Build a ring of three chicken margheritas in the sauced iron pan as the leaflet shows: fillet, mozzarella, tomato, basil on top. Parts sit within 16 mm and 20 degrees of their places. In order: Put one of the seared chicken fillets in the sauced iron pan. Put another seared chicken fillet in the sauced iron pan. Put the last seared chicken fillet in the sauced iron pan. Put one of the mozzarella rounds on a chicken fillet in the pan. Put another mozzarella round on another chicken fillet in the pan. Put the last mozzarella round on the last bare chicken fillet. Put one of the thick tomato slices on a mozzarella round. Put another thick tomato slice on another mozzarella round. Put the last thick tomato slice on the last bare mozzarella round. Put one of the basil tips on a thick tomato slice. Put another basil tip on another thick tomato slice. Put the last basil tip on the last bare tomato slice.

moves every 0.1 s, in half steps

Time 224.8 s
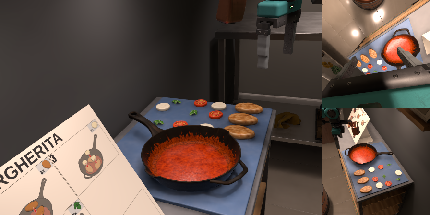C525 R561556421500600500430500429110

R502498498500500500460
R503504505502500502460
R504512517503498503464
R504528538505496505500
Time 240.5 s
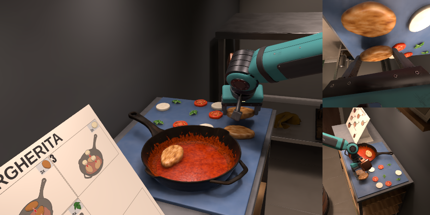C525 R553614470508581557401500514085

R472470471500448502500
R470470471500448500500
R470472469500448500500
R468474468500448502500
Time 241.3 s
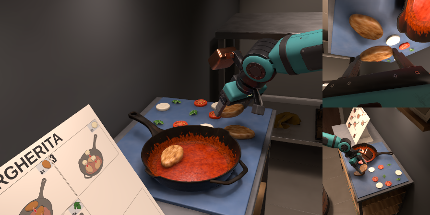C525 R543606461475582552410500457085

R469482462500448502500
R469482462500448500500
R467482462500448500500
R468482460500448502500
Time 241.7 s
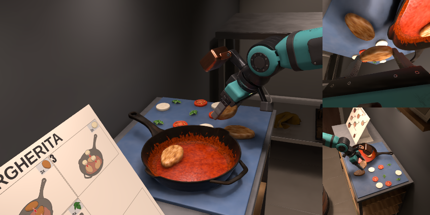C525 R538604455462582543426501433085

R468486458500448502500
R468488458500446502500
R468490458500446502500
R468492458500448500500
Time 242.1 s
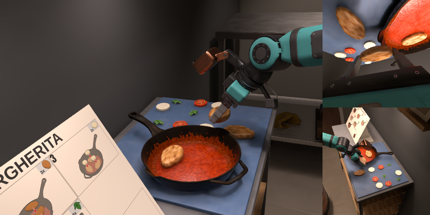C525 R532602448451581531448501414085

R469494456500448500500
R469496456498448500500
R471500457498448502500
R471502457498448502500
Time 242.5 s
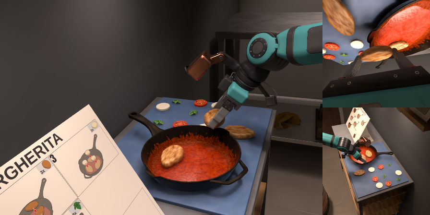C525 R527602442444581516474501403085

R473506457498448502500
R473510457498446500500
R476518460498446500500
R478522462498448500500
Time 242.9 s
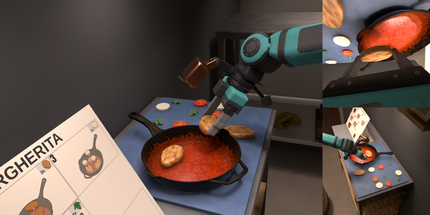C525 R523604435442582499503501400085

R481526465498448500500
R485530468498448500500
R488536473498448500500
R493538476500448500500
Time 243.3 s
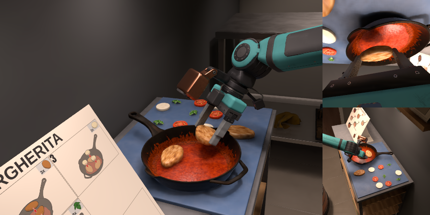C525 R520609431445582482532501405085

R496540481500450500500
R499536485498454500500
R502530490498462500500
R504522493498472500500
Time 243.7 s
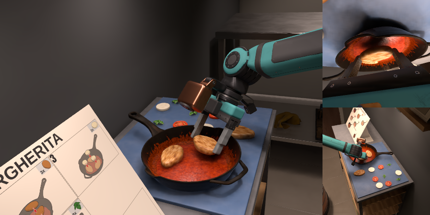C525 R520615428451582469554500416085

R503512495500482500500
R503506497500490500500
hold
hold
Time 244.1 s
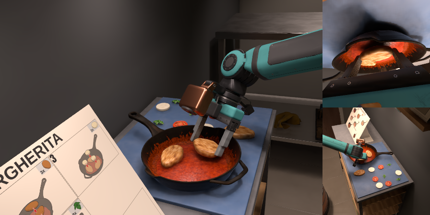C525 R520617428453582466559500419085

hold
R500508500
R500518500
R500522500
R500518498
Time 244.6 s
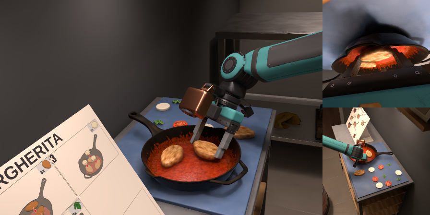C525 R520619428453582466559500419085

hold
hold
hold
hold
R502498500500500500512
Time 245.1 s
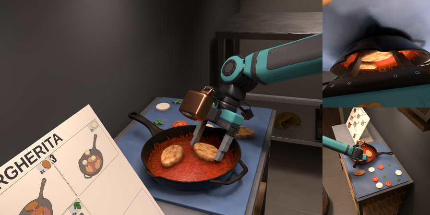C525 R520621428453582466559500419085

hold
hold
R500496498
R500488498
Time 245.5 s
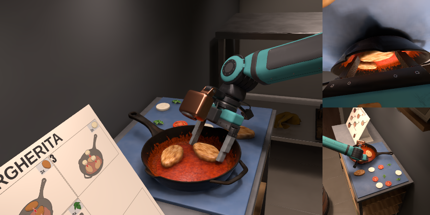C525 R520621428453582466559500419097

R500476498
R504458501500504500500
R507444506500512500500
R517436514500526500500
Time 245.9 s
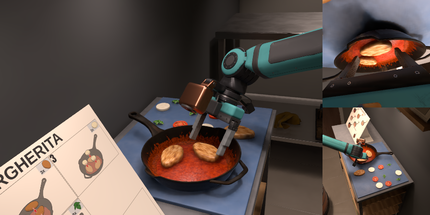C525 R520615429452582467556500417097

R528438523500538500500
R540446531500546500500
R547458537500550500500
R554468543502550500500
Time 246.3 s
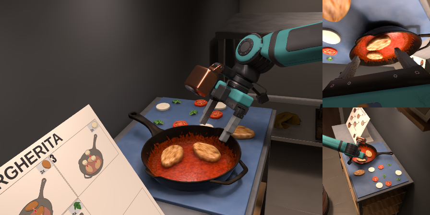C525 R526607434446582480534499406097

R557476546502552498500
R561484546502552498500
R563492547502552498500
R563500549502552500500
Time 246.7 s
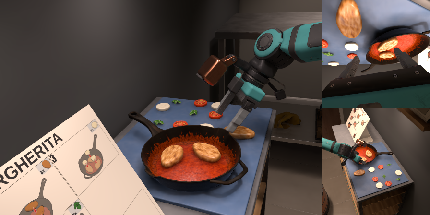C525 R536604442443582496506500400097

R563508549502552500500
R561520546500552498500
R558530544500550498500
R549538536500548498500
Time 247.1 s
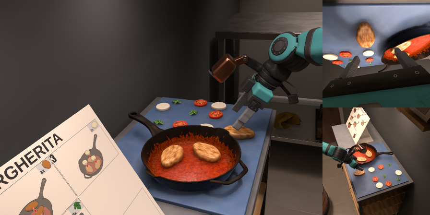C525 R545608449444582512478499402097

R539544529502544498500
R527542518502538498500
R514536511502528498500
R507524504502518500500
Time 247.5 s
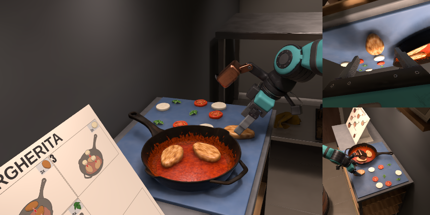C525 R549614453448582523459500409097

R502512500500510500500
R502504498
hold
hold
hold
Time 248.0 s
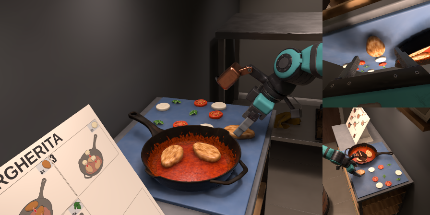C525 R550616453449582525456500410097

R493516503500500500471
R484532507
R482540508
R484532507
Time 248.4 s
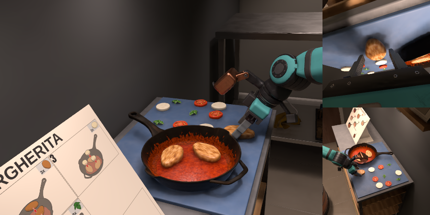C525 R547620454449583524456500410068

R491516502
hold
hold
hold
hold
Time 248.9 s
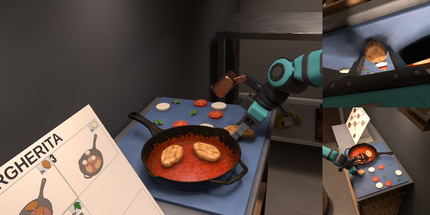C525 R547622454449582525456500410068

R500498500502502500479
hold
hold
R502498498500500500500
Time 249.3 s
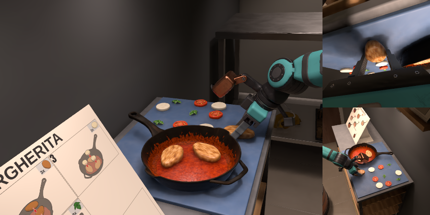C525 R546622454449582526455500410052

R502490498
R502474498
R497448495500494500494
R494418489500486500500
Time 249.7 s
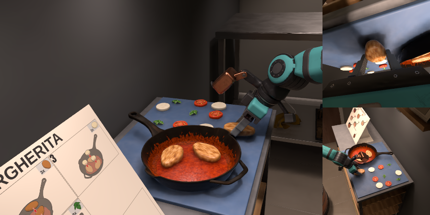C525 R547619454449582525456500410052

R476406468500478500500
R455414437500472500500
R428438408500468500500
R412468388500464500500
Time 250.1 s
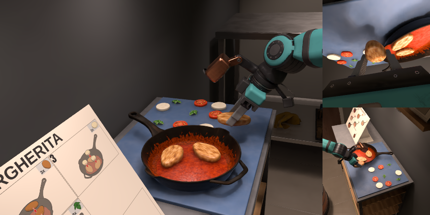C525 R539605445446583517471501404051

R406492379500464500500
R403508376500464502500
R403520374498464502500
R405528376498464502500
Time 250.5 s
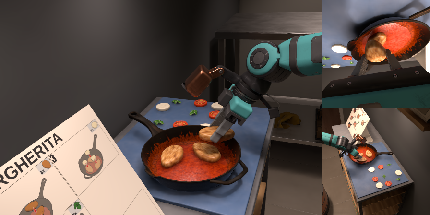C525 R523607426444583507490501401051

R411536384498466502500
R421542394498470502500
R437544416498474502500
R458540441500480502500
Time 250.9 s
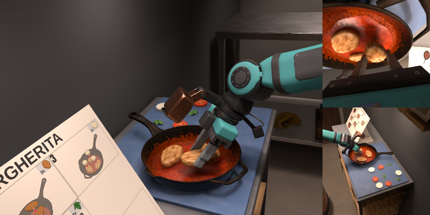C525 R511613410444583497506500400051

R477532466
R491518484500494500500
R497508493
hold
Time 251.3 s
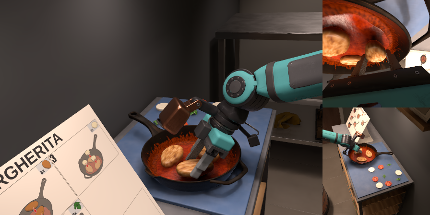C525 R509617407444583495510500401051

hold
hold
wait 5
R504510501
R504520501
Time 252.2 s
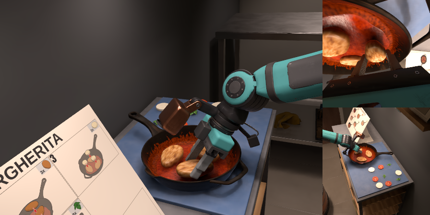C525 R509618407444583494510500401051

R504524501
R502516498
R502508498
hold
